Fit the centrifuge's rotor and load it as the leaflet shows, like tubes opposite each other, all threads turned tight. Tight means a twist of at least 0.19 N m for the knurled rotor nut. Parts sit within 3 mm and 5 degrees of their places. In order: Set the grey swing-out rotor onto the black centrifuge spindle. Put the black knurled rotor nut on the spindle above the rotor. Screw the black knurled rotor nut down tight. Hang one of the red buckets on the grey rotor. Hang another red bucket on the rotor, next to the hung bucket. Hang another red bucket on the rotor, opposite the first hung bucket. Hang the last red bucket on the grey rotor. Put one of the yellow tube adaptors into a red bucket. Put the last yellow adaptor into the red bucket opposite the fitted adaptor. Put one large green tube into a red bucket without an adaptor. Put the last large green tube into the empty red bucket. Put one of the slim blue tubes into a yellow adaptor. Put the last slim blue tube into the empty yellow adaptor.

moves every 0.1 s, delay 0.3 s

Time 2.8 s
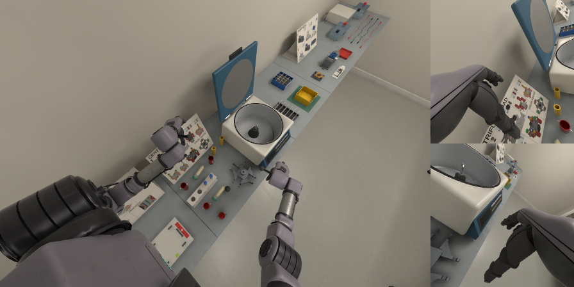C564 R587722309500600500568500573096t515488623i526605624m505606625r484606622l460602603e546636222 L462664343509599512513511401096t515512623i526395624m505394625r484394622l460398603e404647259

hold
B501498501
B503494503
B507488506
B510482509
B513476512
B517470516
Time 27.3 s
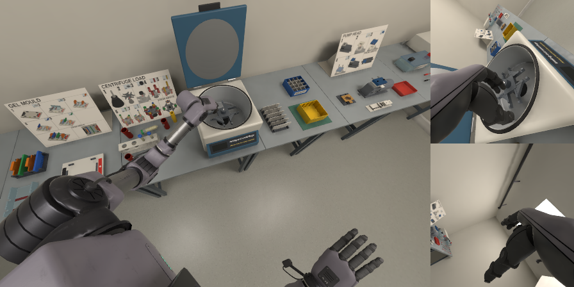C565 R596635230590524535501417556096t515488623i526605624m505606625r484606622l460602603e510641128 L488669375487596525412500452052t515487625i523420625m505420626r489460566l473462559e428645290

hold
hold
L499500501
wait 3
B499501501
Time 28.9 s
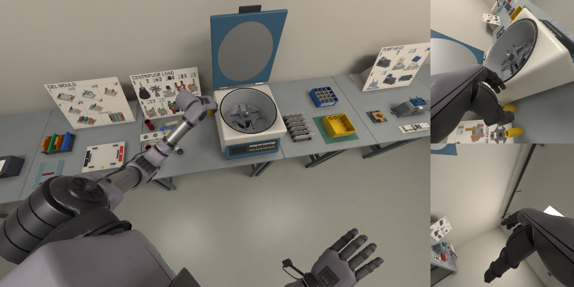C564 R594633236589524539498417556096t515488623i526605624m505606625r484606622l460602603e512638131 L479666377485596524415500448052t515487625i523420625m505420626r489460566l473462559e420642288

hold
hold
hold
hold
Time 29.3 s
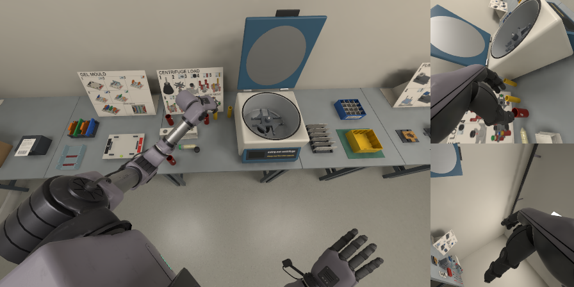C565 R598635231590524535501417556096t515488623i526605624m505606625r484606622l460602603e511640129 L489669376487596525412500452052t515487625i523420625m505420626r489460566l473462559e430644291

hold
L499501499
L495509495499500499500
L490519490497499498500
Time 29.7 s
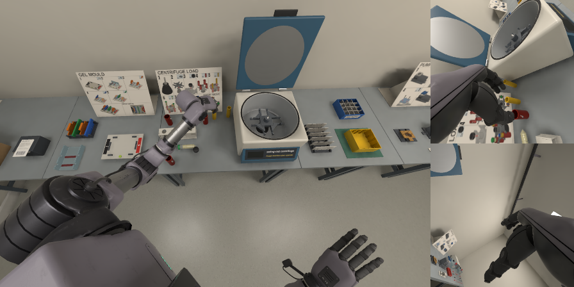C564 R599633235590524535500417556096t515488623i526605624m505606625r484606622l460602603e512638133 L489666380486596525413500451052t515487625i523420625m505420626r489460566l473462559e430642295

L483532484495499497500
L479539480494498497500
L475544477493498496500
L476544477493498496500
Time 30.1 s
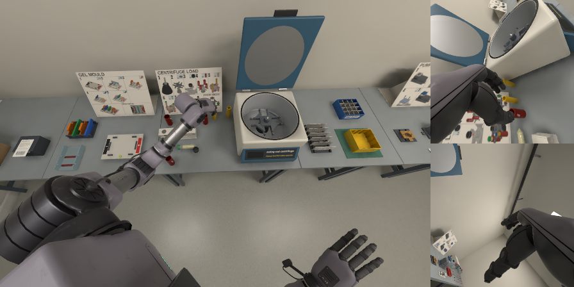C564 R599633235590524536500417556096t515488623i526605624m505606625r484606622l460602603e512638132 L487670378488597523413500451052t515487625i523420625m505420626r489460566l473462559e426642293

L476544478493499496500
L478542478493499496500
L479539480494498496500
L480536482494498496500
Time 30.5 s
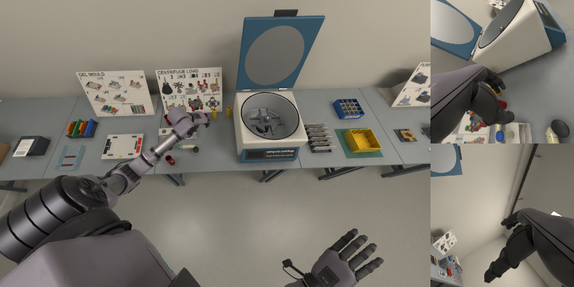C564 R599633235590524536500417556096t515488623i526605624m505606625r484606622l460602603e512638132 L477691367493599512414500448052t515487625i523420625m505420626r489460566l473462559e411642284

L485527486495499497500
L490518491
L494511494499500499500
L497507496
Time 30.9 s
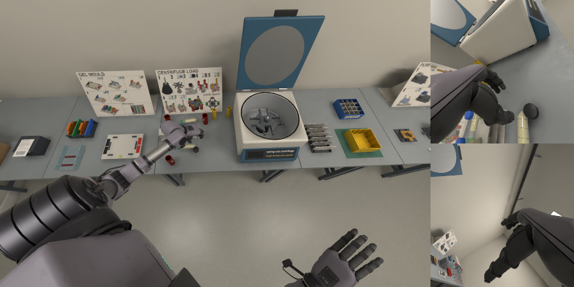C564 R599633235590524536500417556096t515488623i526605624m505606625r484606622l460602603e512638132 L468707358499600502416500447052t515487625i523420625m505420626r489460566l473462559e405641279

L499503499499500500500
L500500500
hold
hold
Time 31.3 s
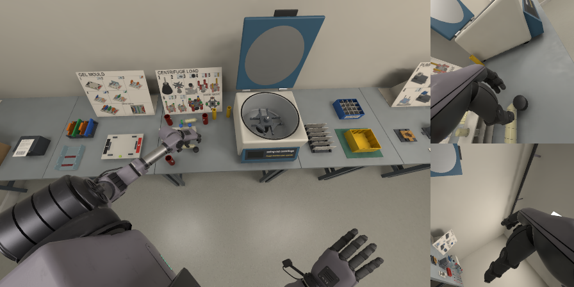C564 R599633235590524536500417556096t515488623i526605624m505606625r484606622l460602603e512638133 L466711356500600501416500446052t515487625i523420625m505420626r489460566l473462559e404641278

hold
hold
hold
L501500500
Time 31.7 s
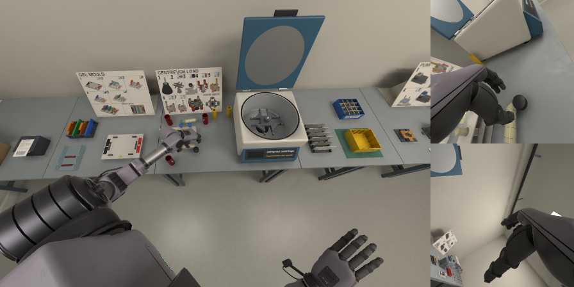C564 R599633235590524535500417556096t515488623i526605624m505606625r484606622l460602603e512638133 L466711356500600500416500446052t515487625i523420625m505420626r489460566l473462559e404641278

hold
L501500500
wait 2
L502508498
L503517496500501500500
L504525494
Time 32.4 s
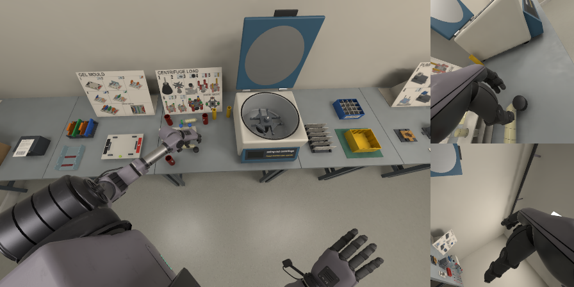C564 R599633235590524535500417556096t515488623i526605624m505606625r484606622l460602603e512638133 L466711356500600500416500446052t515487625i523420625m505420626r489460566l473462559e404641278

L505527493500502500500t500497500i500502500m500502500
L505524494t500495499i500501500
L503518496t500490499i500504500m500504499r500500498l500500499
L501509498t500498500i500501500m500501500r500501500l500500501
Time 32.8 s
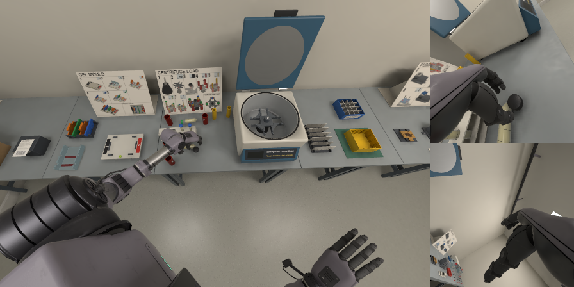C564 R599633235590524535500417556096t515488623i526605624m505606625r484606622l460602603e512638133 L468720354500600500415500447052t515487625i523420625m505420626r489460566l473462559e410644276

L500503499t500503500r500500501l500500501
Lr500500501
Lt500499500i500502500m500502500
Lt500495500i500505500m500505500
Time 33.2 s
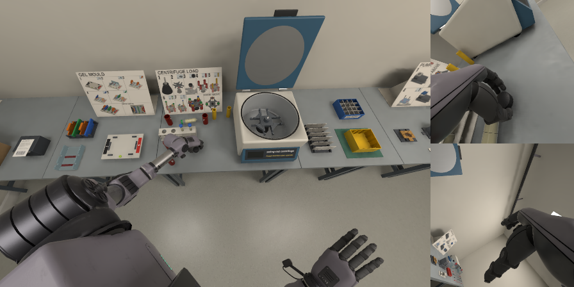C564 R599633235590524535500417556096t515488623i526605624m505606625r484606622l460602603e512638133 L469726353500600500414500448043t515481624i523423625m505423625r489460565l473462559e413646276

Lm500505500
Lt500496500i500505500m500505500
Lt500496500i500504500m500505500
Li500504500m500505500
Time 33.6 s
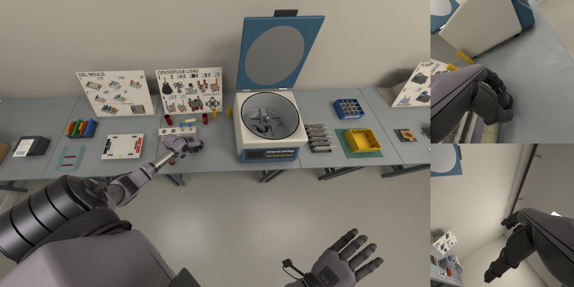C564 R599633235590524535500417556096t515488623i526605624m505606625r484606622l460602603e512638133 L469726352500600500414500448042t515481624i523424625m505424625r489460566l473462560e413646276

Lt500501500i500504500m500501500
Li500505500
Lt500491498i500503499m500505498l500500499
Lt502474493i499509497m500512495r500500497l500500497
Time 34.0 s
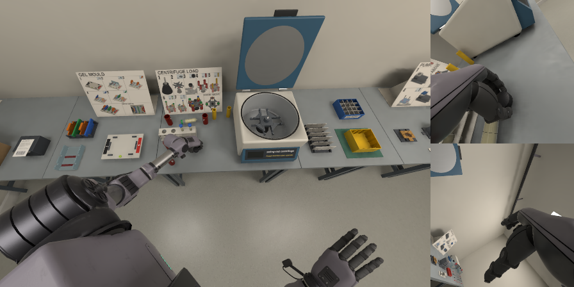C564 R599633235590524535500417556096t515488623i526605624m505606625r484606622l460602603e512638133 L469726352500600500414500448033t515478624i523430625m505430626r489460566l473462560e413646276

Lt503469490i499511496m500514494
Lt503471491i499512497m500514495r500500497l500500497
Lt503471491i499513497m500515495r500500497l500500498
Lt503471490i499514496l500500498
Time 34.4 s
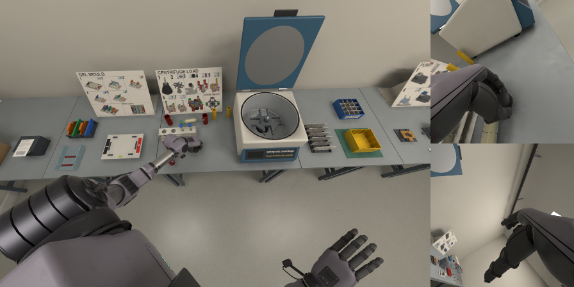C564 R599633235590524535500417556096t515488623i526605624m505606625r484606622l460602603e512638133 L469726352500600500414500448030t515477624i522432625m505431625r489460565l473462559e413646276

Lt503470490m500516494r500500497l500500498
Lt503469489r500500497l500500498
Li499515495m500517493l500499498
L500499500t504467488m500518493r500499497l500499498
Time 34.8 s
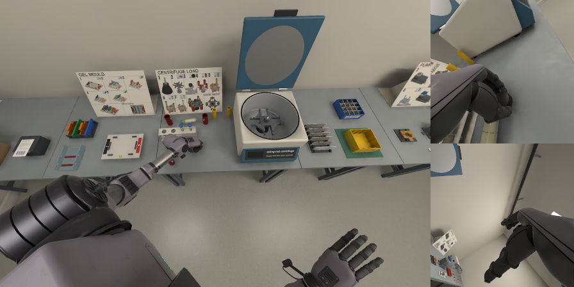C564 R599633235590524535500417556096t515488623i526605624m505606625r484606622l460602603e512638133 L469726352500600500414500448029t515476624i522432625m505431625r489460561l473462555e413646276

L498492497l500499498
L497483495500501500500t504466487i499516495
L499471499t504465486r500499499l500499499
L503461506t505464486m500519492r500498499
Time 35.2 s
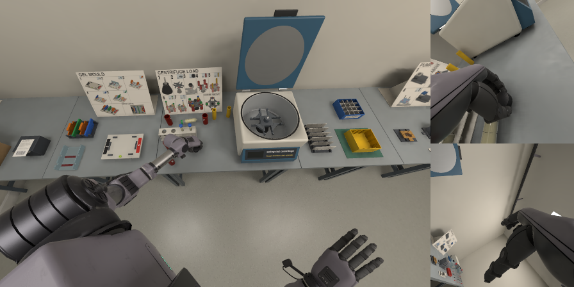C564 R599633235590524535500417556096t515488623i526605624m505606625r484606622l460602603e512638133 L469725352500600500414500448029t515476624i522432625m505431625r488459557l473461552e412645275

L508454515t505462484i499518494m500520491
L512452521
L514452524
L514451525
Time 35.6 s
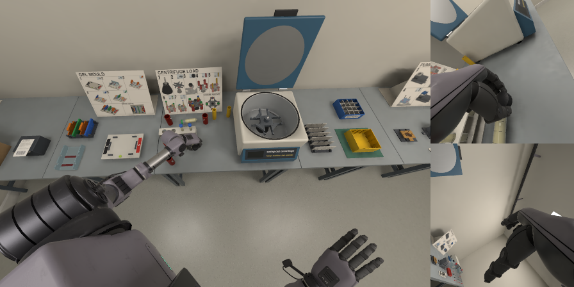C564 R599633235590524536500417556096t515488623i526605624m505606625r484606622l460602603e512638133 L469714352500600500414500449029t515476624i522432625m505431625r488458556l472460551e406643275

L513451524
L513451524
L513454524
L512455523
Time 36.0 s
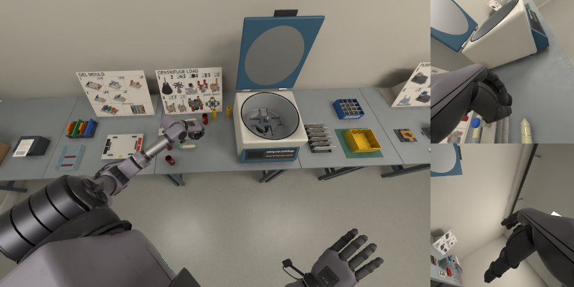C564 R599633235590524536500417556096t515488623i526605624m505606625r484606622l460602603e512638133 L475691363500600500414500449028t515475624i522432625m505431625r488457556l472460551e406638289

L510462519
L507473513
L504487506
L501496502
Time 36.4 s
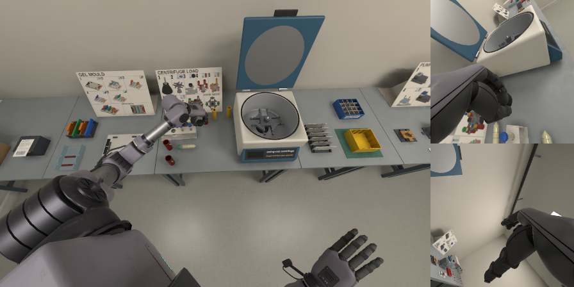C564 R599633235590524536500417556096t515488623i526605624m505606625r484606622l460602603e512638133 L480671373500600500414500449028t515475624i522432625m505431625r488457556l472460551e410634300

hold
hold
B501500499
B507497495
